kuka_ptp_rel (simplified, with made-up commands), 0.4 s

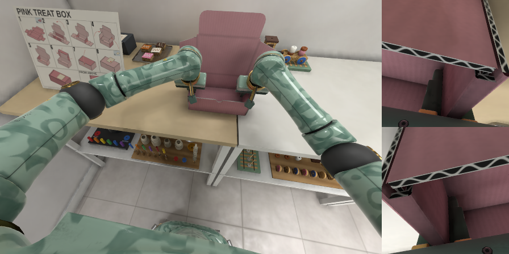R joints 70 19 -49 83 65 -106 73, 689 -138 805, 49 1 -87, -3 100 0, 10. L joints 84 19 -73 81 73 -98 91, 678 87 806, 49 1 -87, -3 100 0, 10. Torso joints 192. Base. Head 10 55. Camera 205 12 1213, 56 10 -82, 17 -99 0

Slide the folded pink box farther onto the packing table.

R: PTP_REL {A1 6.52, A2 -5.68, A3 0.26, A4 -19.55, A5 -3.79, A6 10.91, A7 -12.27}
R: GRIP(8.8)
L: PTP_REL {A1 2.83, A2 -9.02, A3 1.90, A4 -21.55, A5 -2.34, A6 9.54, A7 -14.70}
L: GRIP(8.8)
